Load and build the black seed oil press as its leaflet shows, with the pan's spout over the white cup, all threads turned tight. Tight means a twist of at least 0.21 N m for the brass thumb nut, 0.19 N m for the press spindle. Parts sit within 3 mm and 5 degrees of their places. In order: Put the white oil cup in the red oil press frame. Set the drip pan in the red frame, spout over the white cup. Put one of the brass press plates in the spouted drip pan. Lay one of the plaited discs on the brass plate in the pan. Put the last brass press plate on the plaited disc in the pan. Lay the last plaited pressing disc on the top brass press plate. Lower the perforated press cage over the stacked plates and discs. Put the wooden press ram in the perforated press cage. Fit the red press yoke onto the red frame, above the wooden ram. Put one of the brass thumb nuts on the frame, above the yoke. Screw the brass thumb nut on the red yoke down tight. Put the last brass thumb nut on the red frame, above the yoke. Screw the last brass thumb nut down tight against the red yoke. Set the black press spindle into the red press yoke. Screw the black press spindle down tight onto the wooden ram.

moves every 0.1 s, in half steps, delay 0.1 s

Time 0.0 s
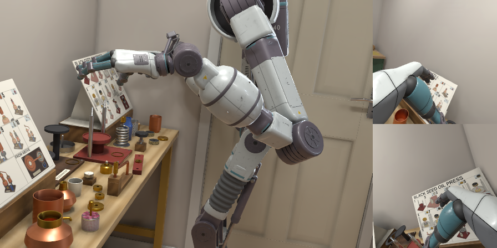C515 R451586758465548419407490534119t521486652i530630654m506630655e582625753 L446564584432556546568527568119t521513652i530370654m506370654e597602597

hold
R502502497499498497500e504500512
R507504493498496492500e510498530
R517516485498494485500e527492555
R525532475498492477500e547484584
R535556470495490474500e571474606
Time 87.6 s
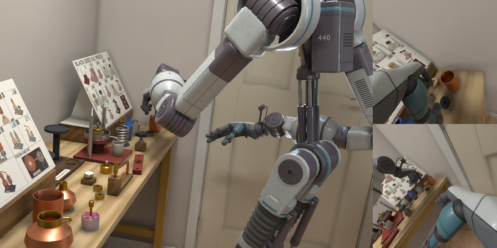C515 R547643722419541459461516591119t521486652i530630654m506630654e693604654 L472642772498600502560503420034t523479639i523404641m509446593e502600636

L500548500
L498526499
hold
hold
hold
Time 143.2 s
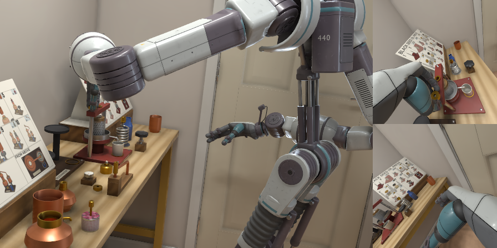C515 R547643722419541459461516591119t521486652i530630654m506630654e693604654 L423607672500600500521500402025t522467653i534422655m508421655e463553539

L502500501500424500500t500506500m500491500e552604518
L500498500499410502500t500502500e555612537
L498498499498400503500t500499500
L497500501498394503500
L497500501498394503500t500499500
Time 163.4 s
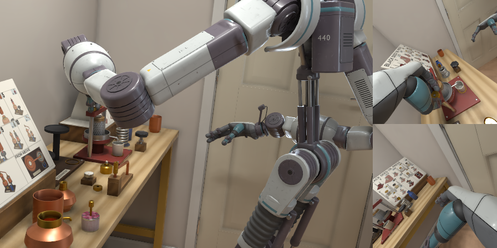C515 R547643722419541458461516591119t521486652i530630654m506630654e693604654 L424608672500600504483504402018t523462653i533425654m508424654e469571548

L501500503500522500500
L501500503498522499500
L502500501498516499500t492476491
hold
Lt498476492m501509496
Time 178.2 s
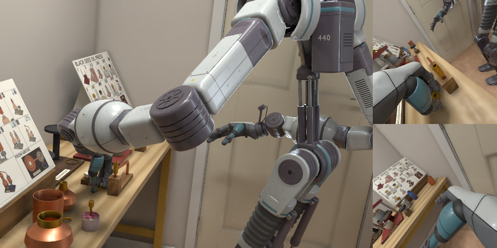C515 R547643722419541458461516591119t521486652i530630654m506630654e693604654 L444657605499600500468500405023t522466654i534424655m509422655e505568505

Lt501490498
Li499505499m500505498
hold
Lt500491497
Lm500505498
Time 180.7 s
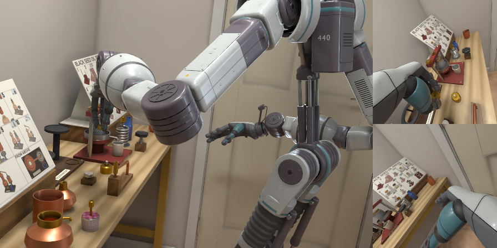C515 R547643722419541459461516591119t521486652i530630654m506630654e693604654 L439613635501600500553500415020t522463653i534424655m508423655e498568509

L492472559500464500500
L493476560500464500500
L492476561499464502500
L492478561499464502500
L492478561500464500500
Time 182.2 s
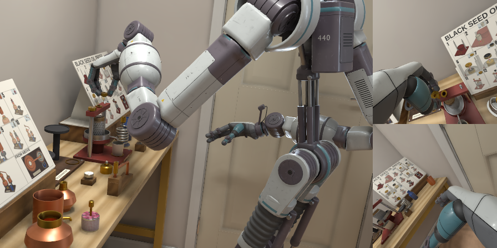C515 R547643722419541459461516591119t521486652i530630654m506630654e693604654 L431596688500600500600500502020t522463653i534424655m508423655e485598591

L493498550500482500500e518504577
L493502538499486502500e559528591
L497504536499488502500e565530588
L499514535500488500500e542514564
L496520533499486502500
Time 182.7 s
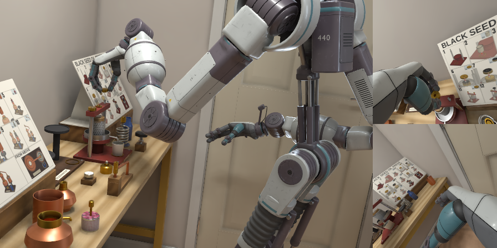C515 R547643722419541459461516591119t521486652i530630654m506630654e693604654 L429596701501600500598499520020t522463653i534424655m508423655e493602616

L496530526499488502500
L499534513
L498524503500498500500
L500512500
hold
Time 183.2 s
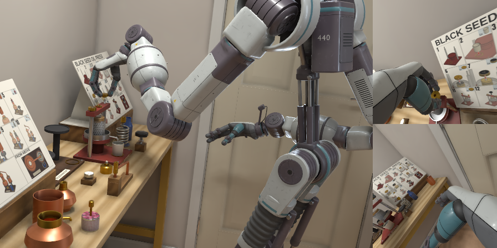C515 R547643722419541458461516591119t521486652i530630654m506630654e693604654 L429603707500600500596500528020t522463653i534424655m508423655e497602622

hold
hold
hold
L504502500
L507506500
L504512500
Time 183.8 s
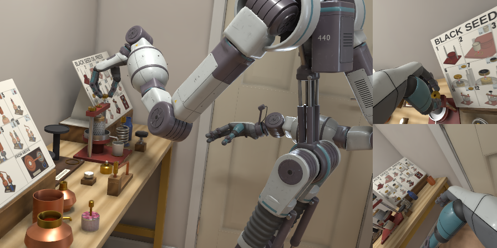C515 R547643722419541458461516591119t521486652i530630654m506630654e693604654 L429603707500600500596500528020t522463653i534424655m508423655e497602622

L502516501
L500516500
L501512498
L500506500
hold
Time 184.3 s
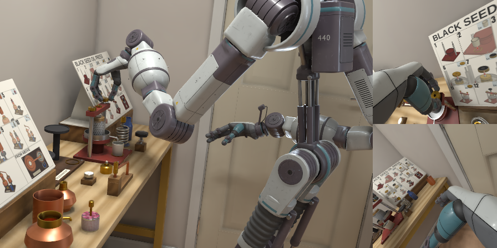C515 R547643722419541458461516591119t521486652i530630654m506630654e693604654 L430607707500600500596500528020t522463653i534424655m508423655e499604621

L502500501
hold
hold
L500500500
L500500500500508500500
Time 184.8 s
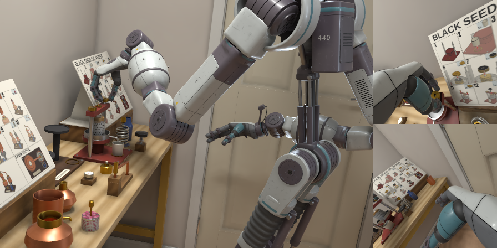C515 R547643722419541458461516591119t521486652i530630654m506630654e693604654 L430607707500600500596500528020t522463653i534424655m508423655e499604621

L500500500500544500500
L500500500500584500500e469504405
L501500498502604501500
L501500498503610499500
L500500500504610498500
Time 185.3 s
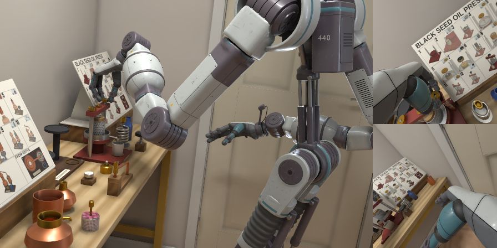C515 R547643722419541458461516591119t521486652i530630654m506630654e693604654 L430607707499600499595500468019t521463653i534424655m508422655e494604605

L500500500504602498500t500492498i500505499m500505498
L500498500504566498500t500497499i500502499m500502499
Lt500500499i500499500m500499500
L500500500501506498500t500501500
Li500498500m500499500
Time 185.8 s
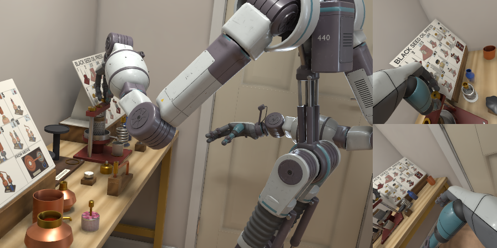C515 R547643722419541459461516591119t521486652i530630654m506630654e693604654 L430607707500600500560500420022t521465653i534423655m508422655e484598589

L499498497m500499500
L499500497501494498500t500502500i500497500m500497500
L498500499500456500500t500506500i500492500m500492500
L500500500500414500500t500508500i500490500m500491499
L503500502500394500500t500505500
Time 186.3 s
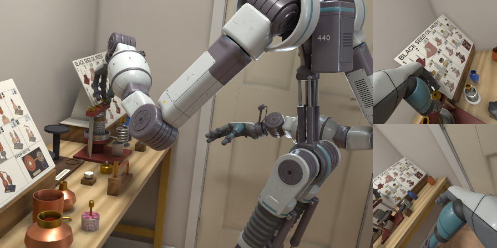C515 R547643722419541459461516591119t521486652i530630654m506630654e693604654 L429607706501600500575500434032t521469653i534417655m508416655e486599590

L502498504499388502500m501498500e547522602
L501498503497388501500i500499500
L497500501496396502500
L489504498496432502500
L481506493
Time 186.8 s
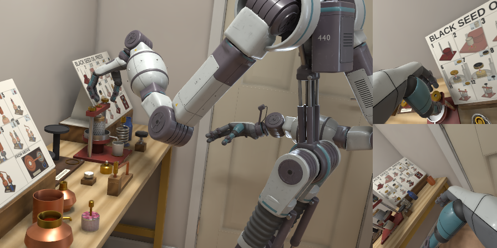C515 R547643722419541459461516591119t521486652i530630654m506630654e693604654 L429607706501600501597499523040t521472653i534411655m509412655e498605616

L478504475
L481500462
L472500466e484498473
L461500483t500493499e478490486
L459500505t502492499e480484506
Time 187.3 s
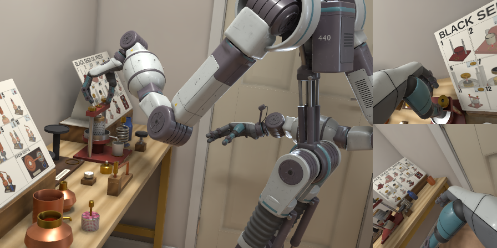C515 R547643722419541458461516591119t521486652i530630654m506630654e693604654 L424608700500600500596500527046t519478654i534411655m509412655e497604616

L464500524t505491499
L483500539
L505502545t508498501
L526500538t507503501
L541502521t505507502
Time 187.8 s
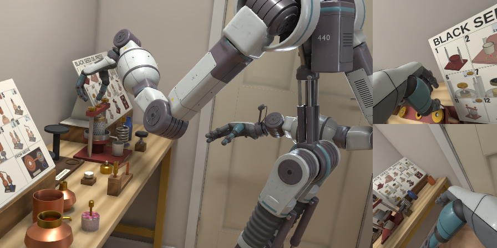C515 R547643722419541459461516591119t521486652i530630654m506630654e693604654 L418608707500600500596500527031t522462652i534411655m509412655e494601620

L544502497t501511502
L538502477t497513502
L520502461t493513502
L498502454t492508501
L474502462t491501500e485498472
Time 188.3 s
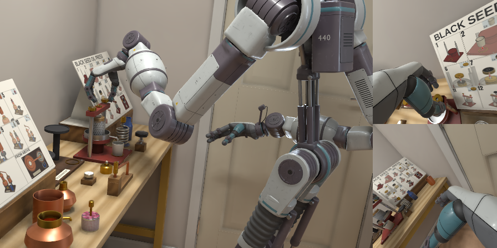C515 R547643722419541458461516591119t521486652i530630654m506630654e693603654 L426608704500600500596500528047t528479654i534411655m509412655e498604619

L460502482t492496499
L457500504t495491499
L464500524t500489499
L483500539t505489499
L505500545t509493500
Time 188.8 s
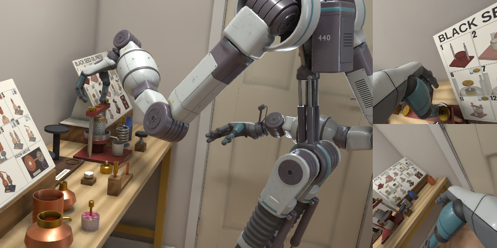C515 R547643722419541459461515591119t521486652i530630654m506630654e693604654 L418608702500600500596500527042t510474652i534411655m509412655e494602617

L525500539t511498501
L543500525t511506502
L557504503t508512503
L564504488t503520504e525522483
L546506484t495522504
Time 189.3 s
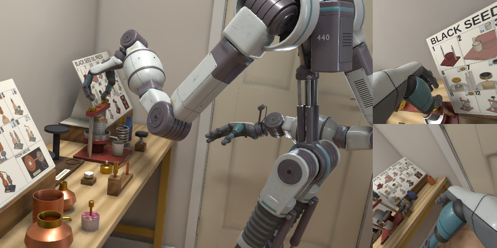C515 R547643723419541458462516591119t521486652i530630654m506630654e693604654 L425607708500600500596500527028t531460651i534411655m509412655e497602622

Lt493516502
Lt495502500
Lt496496500
Lt498494499
hold
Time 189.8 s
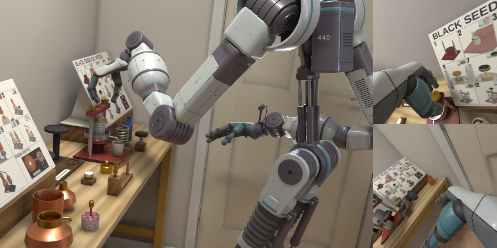C515 R547643722419541458461516591119t521486652i530630654m506630654e693604654 L429608706500600500596500528043t522475654i534411655m509412655e499604619

L503498499
hold
L498500499
L489500498
L481500493
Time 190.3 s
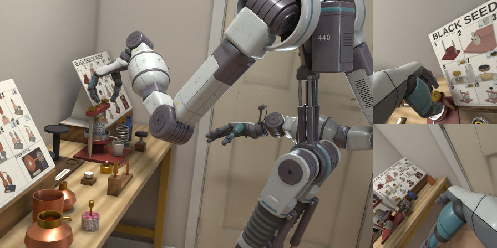C515 R547643722419541458461516591119t521486652i530630654m506630654e693604654 L429608706500600500596500528041t522473653i534411655m509412655e499604620

L480500478
L483502466
L473502467t499496500
L461500480t499493500
L457500504t501490499
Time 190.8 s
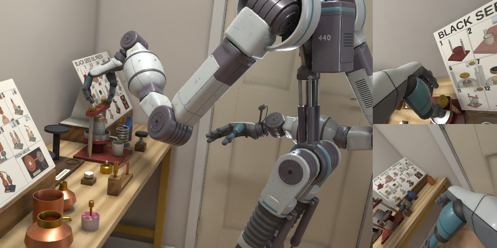C515 R547643722419541458461516591119t521486652i530630654m506630654e693604654 L424608700500600500596500527047t519479654i534411655m509412655e498604616

L464500524t504489499
L483502539t505492499
L505502545t510495500e496488533
L526500538t509502501
L539502520t507507502
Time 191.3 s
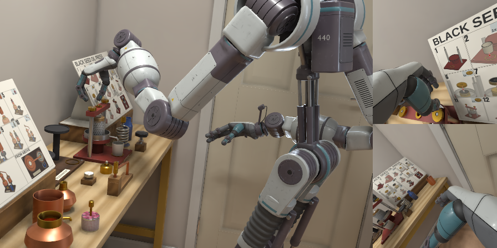C515 R547643722419541459461516591119t521486652i530630654m506630654e693604654 L419608707500600500596500527030t521461651i534411655m509412655e494601621

L544502497t503512503
L538502477t498514503
L520502461t494513502
L498502454t492509501
L476502464t491503499
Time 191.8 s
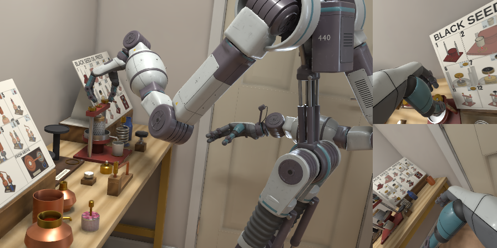C515 R547643722419541458461516591119t521486652i530630654m506630654e693604654 L427608704500600500596500527046t528478654i534411655m509412655e498604619

L461502480t492497499
L457502504t495492499
L464500524t500489499e478480520
L483500539t506488499
L503500544t511491500
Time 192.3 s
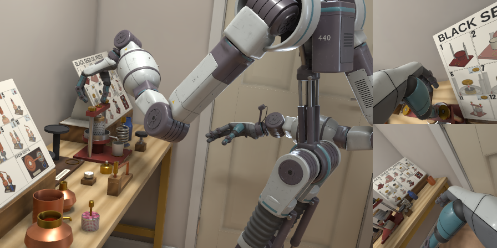C515 R547643722419541459461515591119t521486652i530630654m506630654e693604654 L418608702500600500596500527042t510474652i534411655m509412655e495602617

L525502539t512497501
L541502528t511506502
L547504501500498500500t509511503
L542504479t505518504
L522506462t497520504
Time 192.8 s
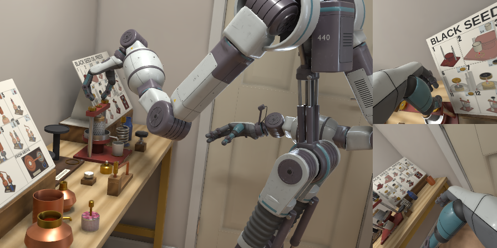C515 R547643723419541458461516591119t521486652i530630654m506630654e693603654 L425607708500600500596500527029t530461651i534411655m509412655e496602622

L498506454t494516503
L477508462t493511502
L463508479t492503501
L457504504t492495499e477484502
L461502521t494486499
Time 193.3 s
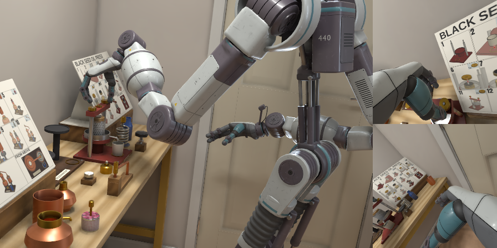C515 R547643722419541459461516591119t521486652i530630654m506630654e693604654 L422608701501600501596499527061t523493655i534411655m509412655e497604616

L475504532t498477499
L493506538t505470499
L516512531t509471498
L532510520t513496501i500502500m500503500
L546512503499498509500t513506501i500505500m500505500
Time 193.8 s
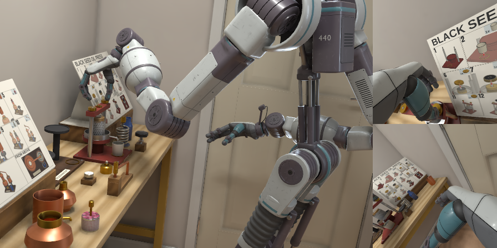C515 R547643722419541458461516591119t521486652i530630654m506630654e693603654 L422607707502600500596498527047t510479652i534411655m509412655e495601622

L550514491498498511500t510513501i500505500
L539516491t504495500i499501500m500501499
L515500495t501484499i499500499m500501499
Lt500496500i500501500m500501500
Lt500501500
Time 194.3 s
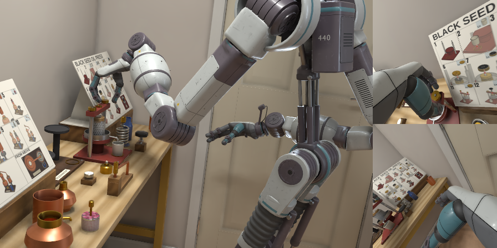C515 R547643722419541459461515591119t521486652i530630654m506630654e693604654 L430608706496600499596504528038t521474653i533415654m509416654e500605620

Lt500500501
L502500501t500494500i500501500
Lt500493500
Lt500493500
Lt500494500i500502500m500502500
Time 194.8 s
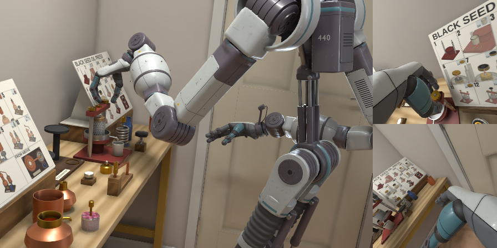C515 R547643722419541459461516591119t521486652i530630654m506630654e693604654 L430608707497600499596503528034t521471653i534417655m509417655e500605620

L498502499t500495500i500505500m500505500
L497502501t500495500i500505500m500505500
Lt500495500i500505500m500505500
Lt500495500i500505500m500501500
Lt500499500i500501500m500501500
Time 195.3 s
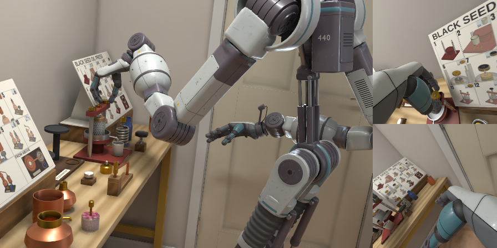C515 R547643722419541459461516591119t521486652i530630654m506630654e693604654 L430609707497600499596503528022t521465654i534422655m509422655e500605620

Lt501490497i499504498m499505497
Lt502481494i498509497m499510496
hold
hold
Li499509497
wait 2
L500498500500514500500e489500479
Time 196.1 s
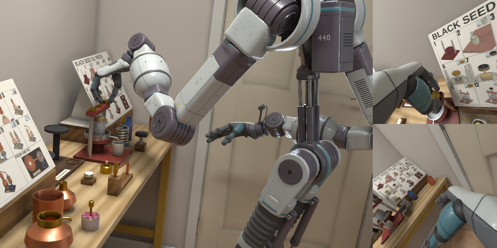C515 R547643722419541459461516591119t521486652i530630654m506630654e693604654 L430609707497600499596503528019t521462653i534424654m509423654e500605620

L500496500500530500500
L501498498500536500500t502482495i498509497m500510496
L501498498500536500500t501479494i498510497m500510496
L500498500500536500500t501477492i498512496m500511495
L502498501503536499500t501475492i498513496m499511495
